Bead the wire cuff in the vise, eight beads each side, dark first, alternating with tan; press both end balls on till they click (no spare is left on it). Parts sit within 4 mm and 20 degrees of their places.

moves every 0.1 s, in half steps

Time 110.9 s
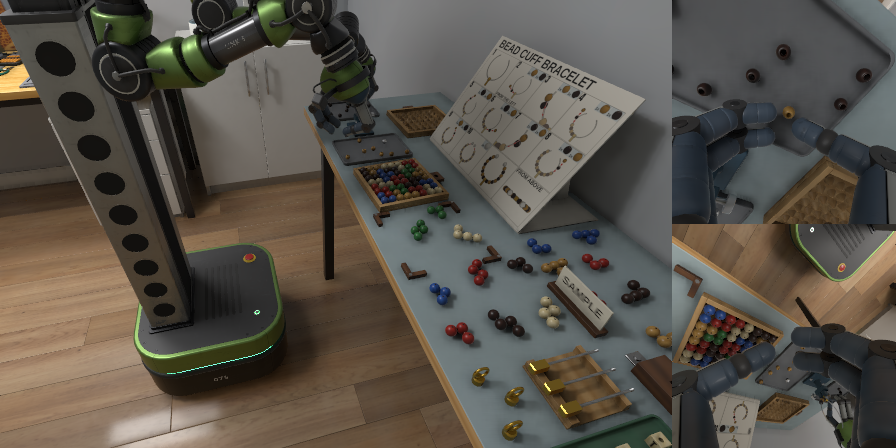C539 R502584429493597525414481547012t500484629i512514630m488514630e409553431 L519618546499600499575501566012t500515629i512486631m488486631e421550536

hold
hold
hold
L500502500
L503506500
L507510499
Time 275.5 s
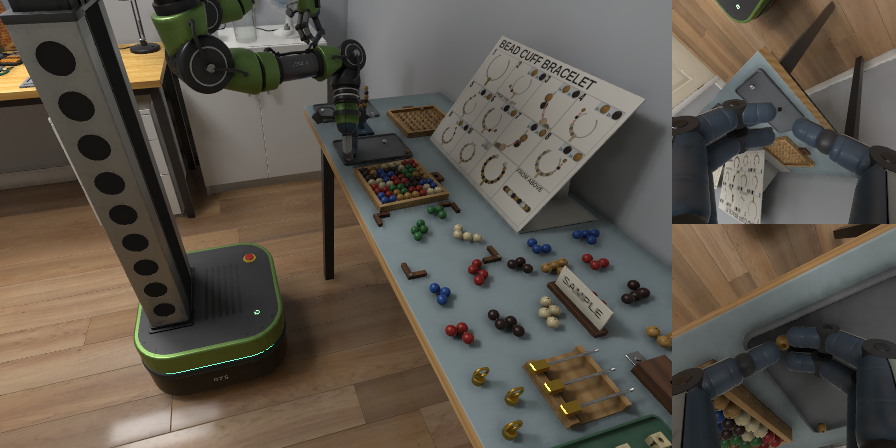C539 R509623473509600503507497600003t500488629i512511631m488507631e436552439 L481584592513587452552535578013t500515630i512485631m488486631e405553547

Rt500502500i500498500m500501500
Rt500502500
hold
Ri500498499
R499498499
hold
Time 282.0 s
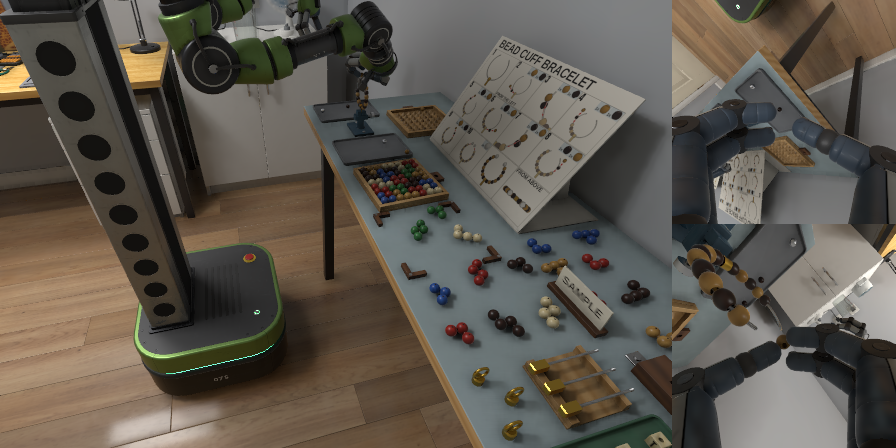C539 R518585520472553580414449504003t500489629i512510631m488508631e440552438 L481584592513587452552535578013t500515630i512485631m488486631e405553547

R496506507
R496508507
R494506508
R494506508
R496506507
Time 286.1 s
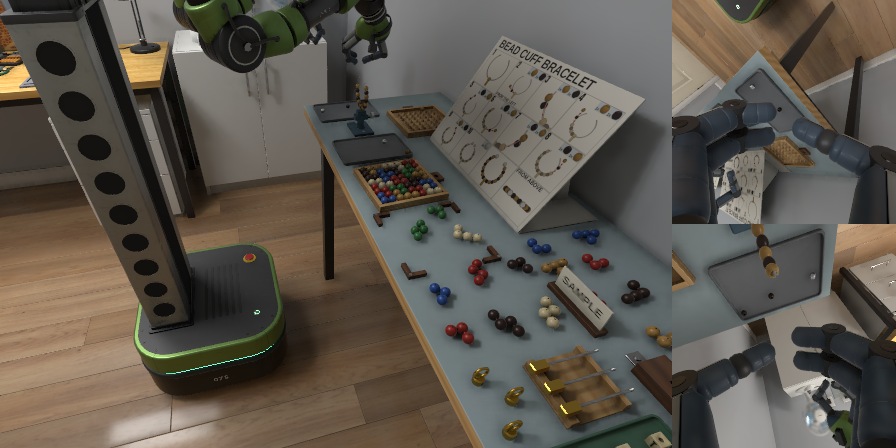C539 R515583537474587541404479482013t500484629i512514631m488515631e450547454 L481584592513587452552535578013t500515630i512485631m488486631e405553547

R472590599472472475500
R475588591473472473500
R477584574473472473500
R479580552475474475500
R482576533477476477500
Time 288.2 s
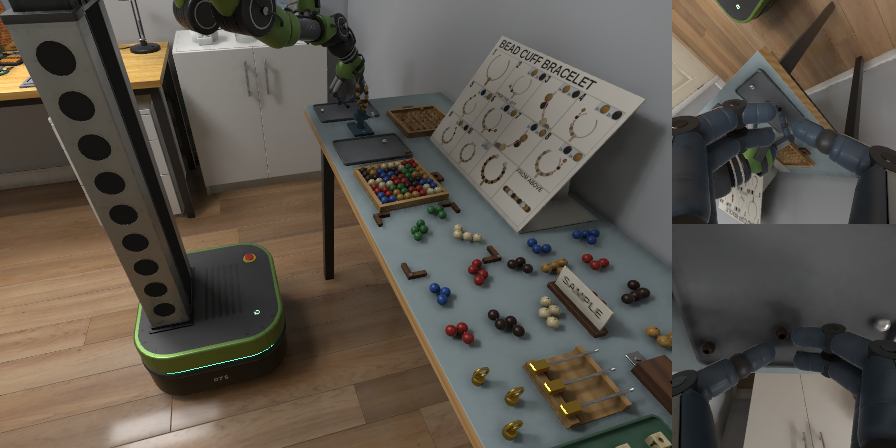C539 R509620556493600507410496457013t500484629i512514631m488515631e452537475 L481584592513587452552535578013t500515630i512485631m488486631e405553547

R500516497
R499512499
R499508499
hold
hold
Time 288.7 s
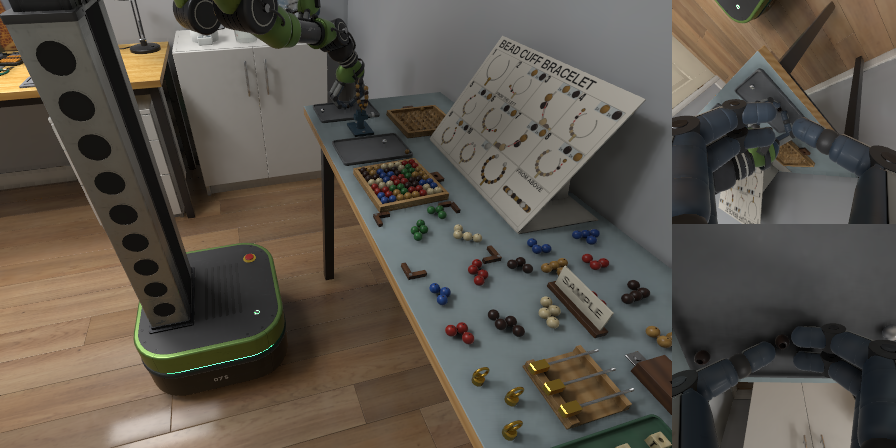C539 R509623556493600507410496457013t500484629i512514631m488515631e453536476 L481584592513587452552535578013t500515630i512485631m488486631e405553547

hold
hold
hold
R499498496
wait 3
Rt500504500i500496500m500496500
Rt500505500i500495500m500495500
Ri500495500m500495500
Rt500505500i500495500m500495500
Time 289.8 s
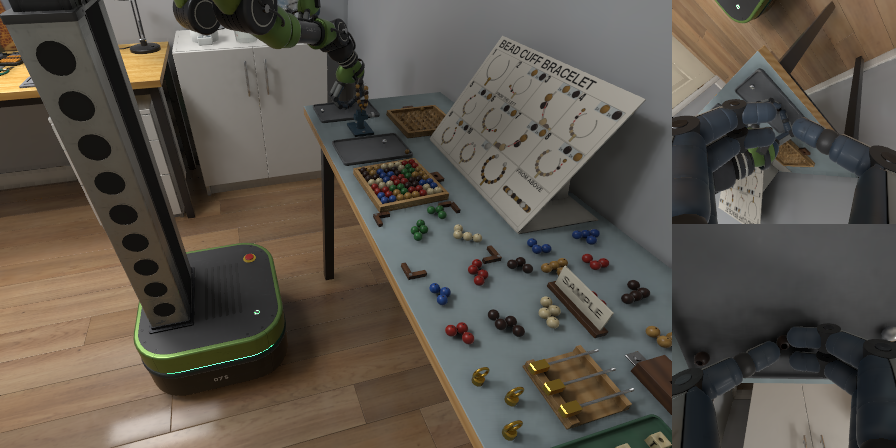C539 R509623556493600507410496457005t500488629i512511631m488510631e453536476 L481584592513587452552535578013t500515630i512485631m488486631e405553547

Rt500499500i500500499m500495500
Rt500499500m500495500
Rt500501499i500498499m500500499
Ri500498500
hold
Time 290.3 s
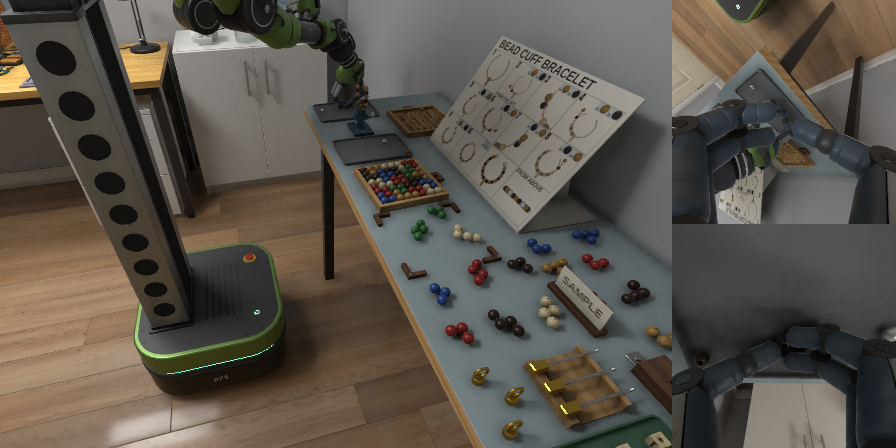C539 R509623556493600507410496457003t500489629i512511631m488507630e453536476 L481584592513587452552535578013t500515630i512485631m488486631e405553547

R499496499
R497494497
R497488497
R499482496
R500480497
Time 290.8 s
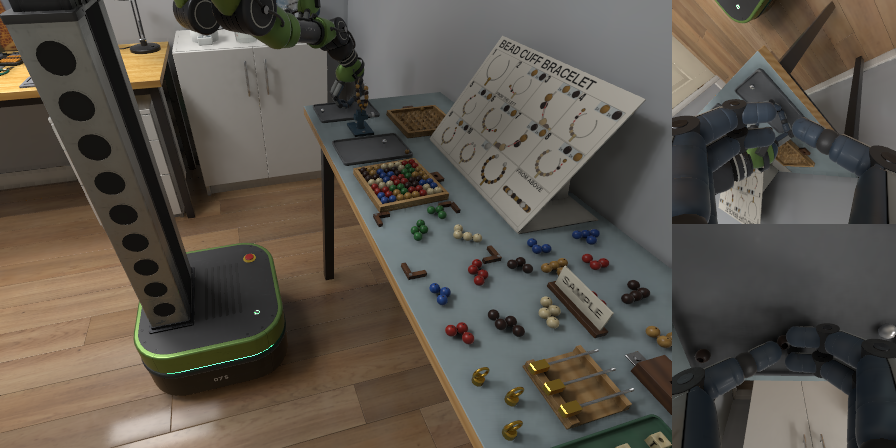C539 R509621556493600507410496457003t500489629i512511631m488508630e453537475 L481584592513587452552535578013t500515630i512485631m488486631e405553547

R500482497
R499486499
hold
hold
hold
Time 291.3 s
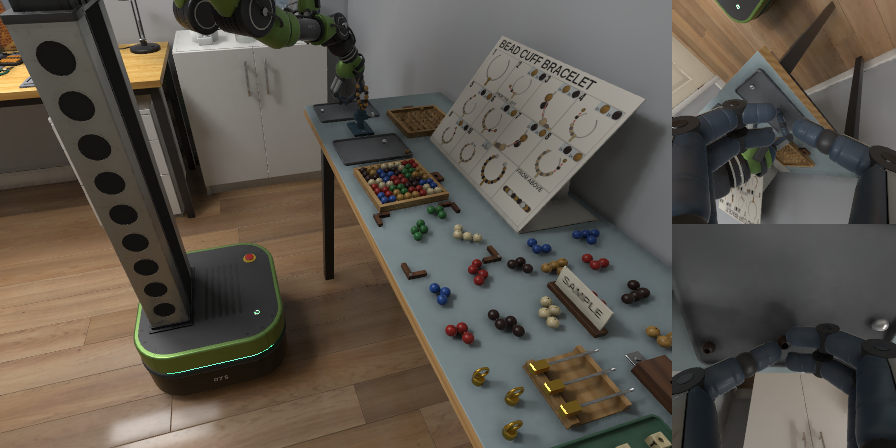C539 R509619556493600507410496457003t500489629i512511631m488508630e452537475 L481584592513587452552535578013t500515630i512485631m488486631e405553547

hold
R500492497
R499482496
R500466494
R501448493503504503500
R506426489507510507500
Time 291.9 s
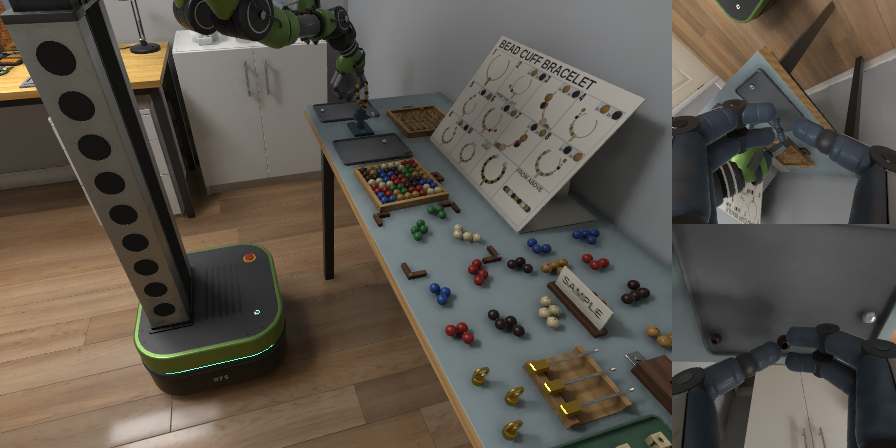C539 R509614555492599508409496458003t500489629i512511631m488508630e451539473 L481584592513587452552535578013t500515630i512485631m488486631e405553547

R508410480511516514500
R511402469517522520500
R514398458521526524500
R516402445524530524500
R517406438527530524500
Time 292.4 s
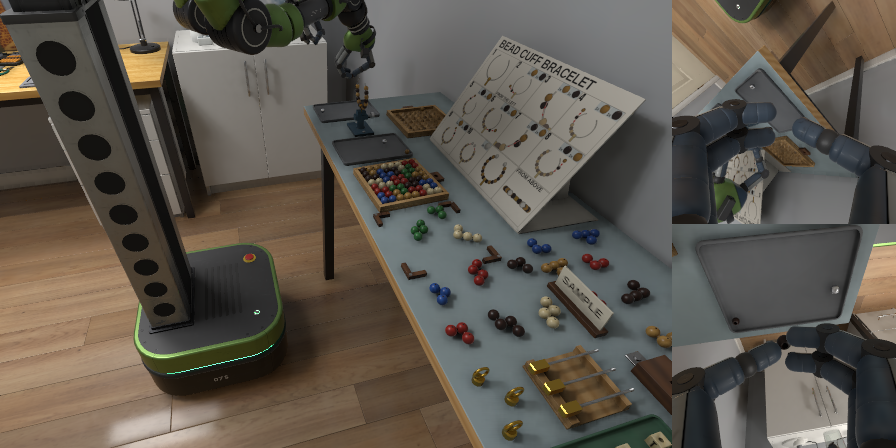C539 R512594549482596523404488473003t500489629i512511631m488508630e451543465 L481584592513587452552535578013t500515630i512485631m488486631e405553547

R516412431528530525500
R516414425530530524500
R516418422530530524500
R516424419530530524500
R516440422530528527500
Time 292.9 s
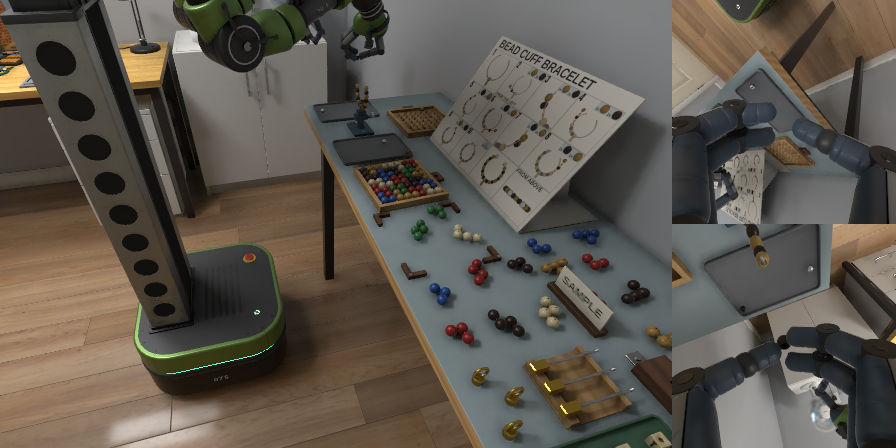C539 R515578534474585547403476490003t500489629i512511631m488508630e449547453 L481584592513587452552535578013t500515630i512485631m488486631e405553547

R514458426530528527500
R511480435530526524500
R510498442528524523500
R507514451525522520500
R506522458524520518500
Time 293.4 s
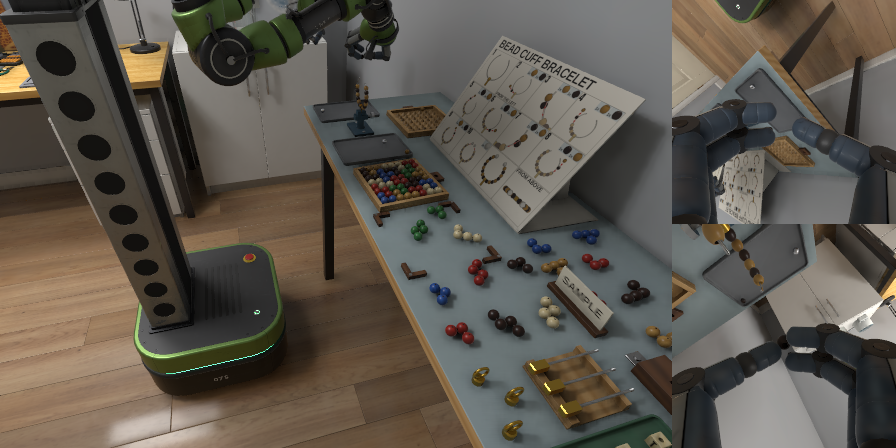C539 R517575523471569567408461501003t500489629i512511631m488508630e446550443 L481584592513587452552535578013t500515630i512485631m488486631e405553547

R504528465521518518500
R504530470520514517500
R503530477517512514500
R500528483514510511500
R497526489511510508500
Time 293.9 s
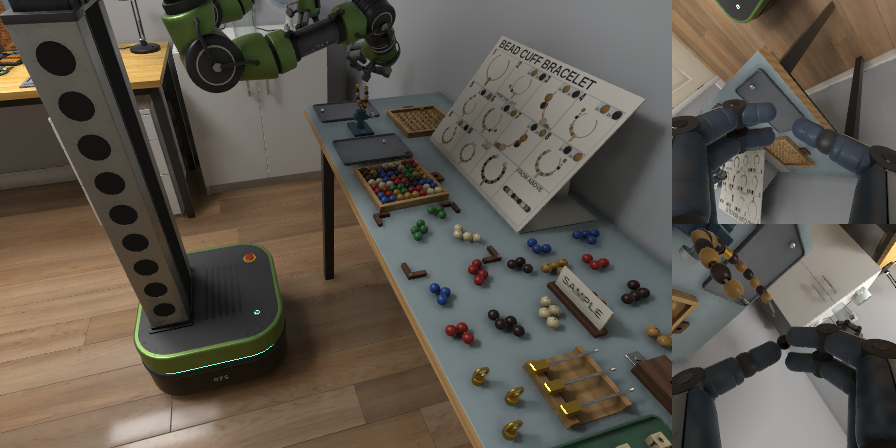C539 R518581518471557577413451504003t500489629i512511631m488508630e442552439 L481584592513587452552535578013t500515630i512485631m488486631e405553547

R497524494510506507500
R497518500507504504500
R497514503
hold
hold
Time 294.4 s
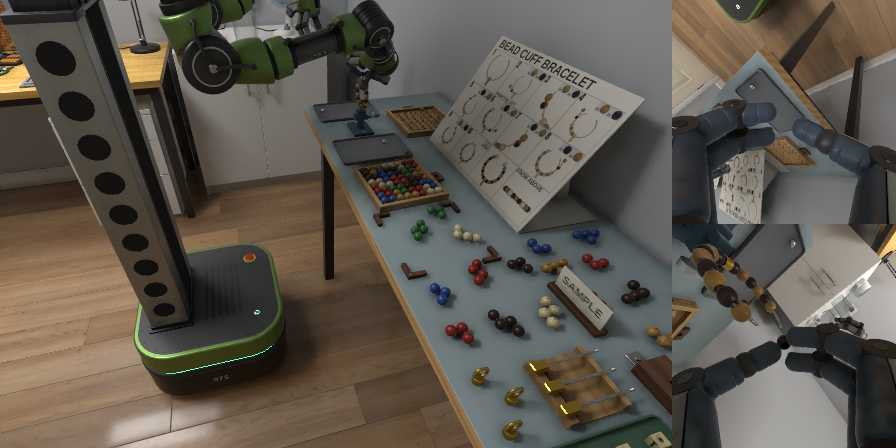C539 R518584519472553580414449504003t500489629i512511631m488508630e440552438 L481584592513587452552535578013t500515630i512485631m488486631e405553547

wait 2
R497500500
R497502503
R496504504
R496506507
R496508507
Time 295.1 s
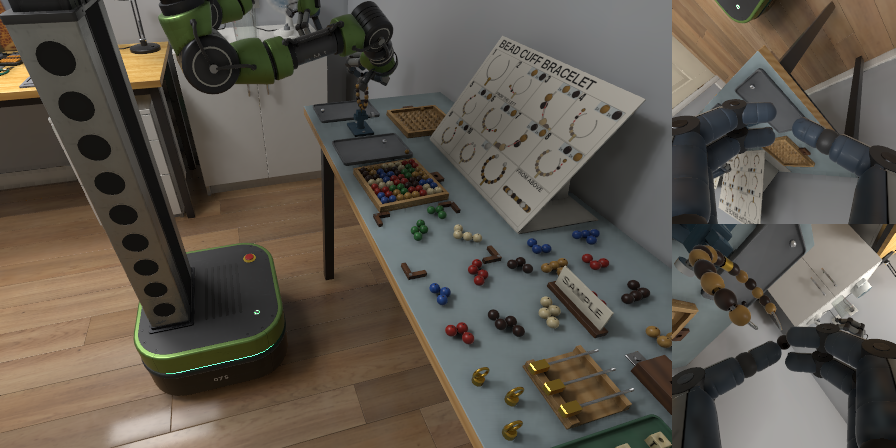C539 R518585519472553580414449504003t500489629i512511631m488508630e440552438 L481584592513587452552535578013t500515630i512485631m488486631e405553547

R496508507
R496506507
R494506508
R496506510
R496506510
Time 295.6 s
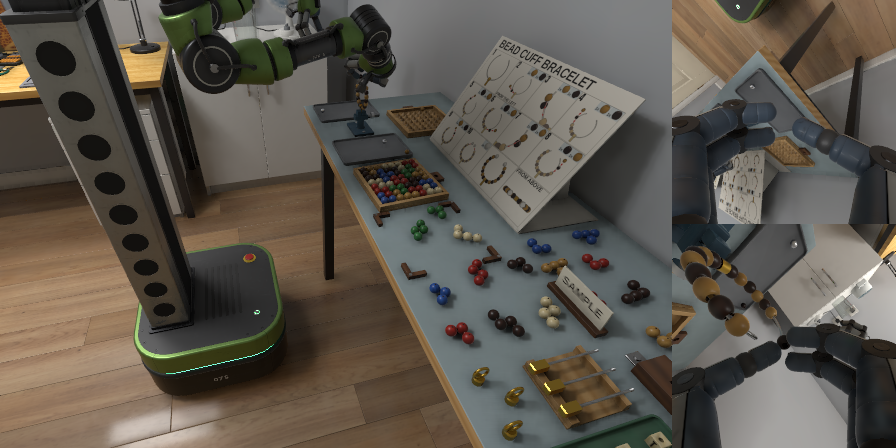C539 R517586521472553580414449504003t500489629i512511631m488508630e440552438 L481584592513587452552535578013t500515630i512485631m488486631e405553547

R497506508
R496506507
R496506507
R496508507
R496508507
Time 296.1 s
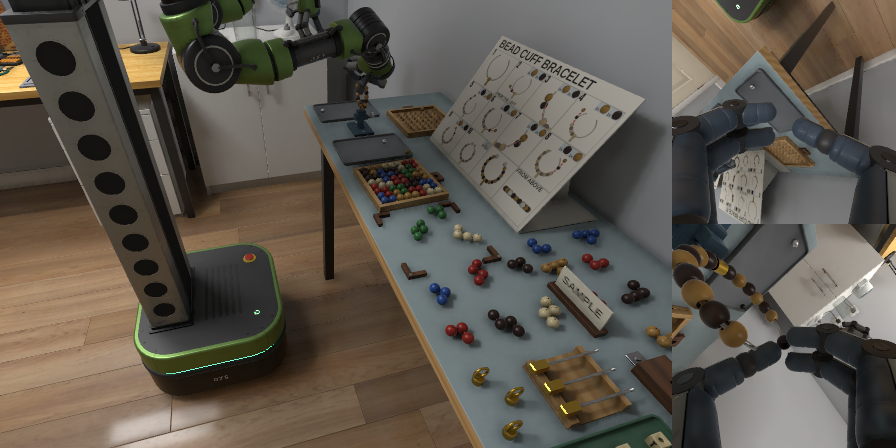C539 R517588523472553580414449504003t500489629i512511631m488508630e441552439 L481584592513587452552535578013t500515630i512485631m488486631e405553547

R497506506
R497504503
hold
R497500500
hold
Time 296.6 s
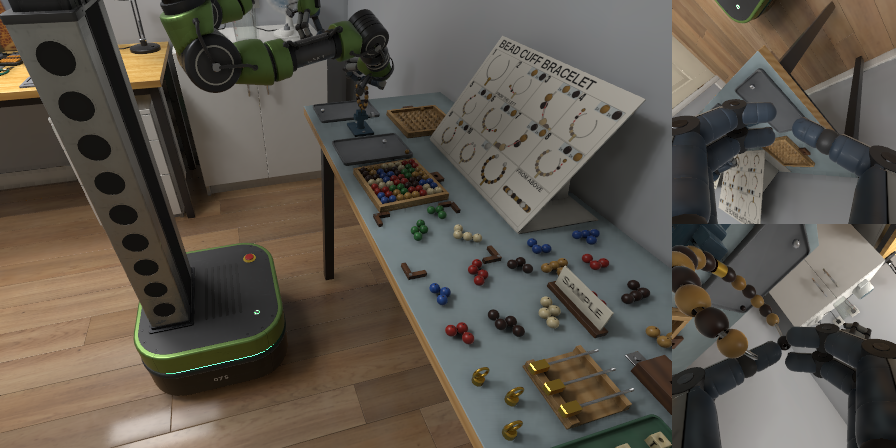C539 R516589524472553580414449504003t500489629i512511631m488508630e441552439 L481584592513587452552535578013t500515630i512485631m488486631e405553547

hold
hold
hold
Rt500501500i500499500
Rt500499500i500501500m500501500
Rt500497500i500502500m500503500
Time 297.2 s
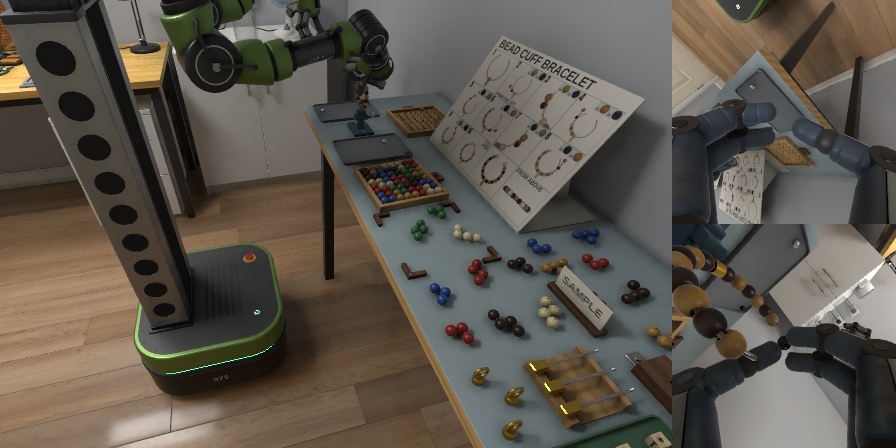C539 R516589524472553580414449504003t500489629i512511632m488508630e441552439 L481584592513587452552535578013t500515630i512485631m488486631e405553547

Rt500496500i500504500m500504500
Rm500505500
Rt500498500i500502499
hold
R500498497
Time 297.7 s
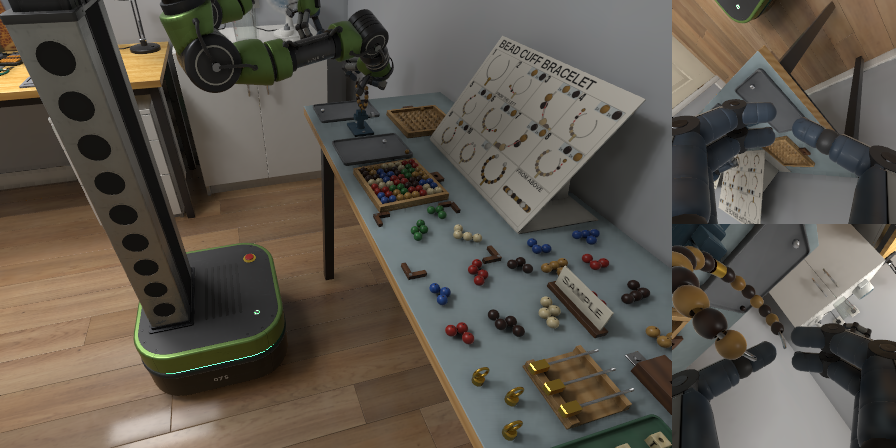C539 R516589524472553580414449504011t500485629i512514631m488513630e441552439 L481584592513587452552535578013t500515630i512485631m488486631e405553547

R501494493
R504488487m500501500
R508478480
R518466476497500497500
R540456492492498494500
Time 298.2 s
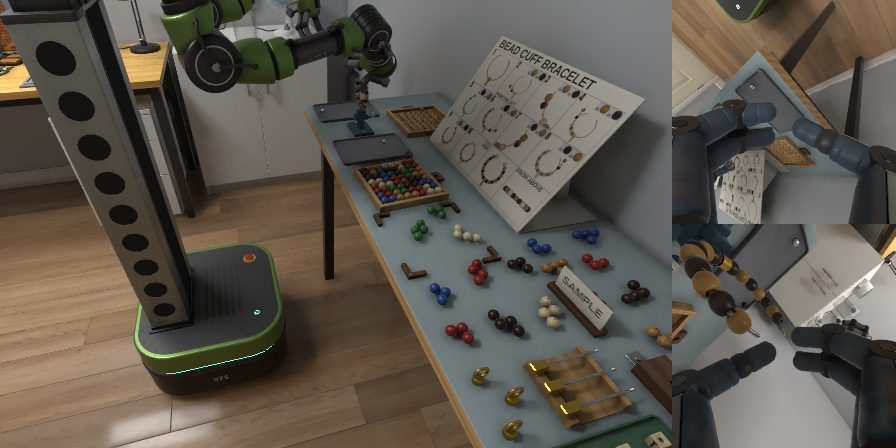C539 R518586521472554580414449504012t500485629i512514631m488514630e441552439 L481584592513587452552535578013t500515630i512485631m488486631e405553547

R562446511484498490500
R585440534477496486500
R599434548475496483500
R606430555473494482500
R609428558470494482500
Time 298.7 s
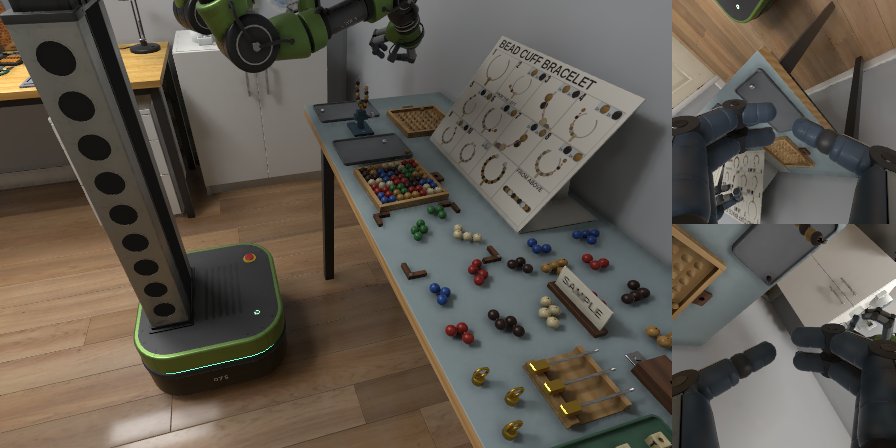C539 R537574529476568570409459508012t500485629i512514631m488514630e457546448 L481584592513587452552535578013t500515630i512485631m488486631e405553547

R607428559470494482500
R606432561470494482500
R598438558473496482500
R591446557473496482500
R578456552477496483500
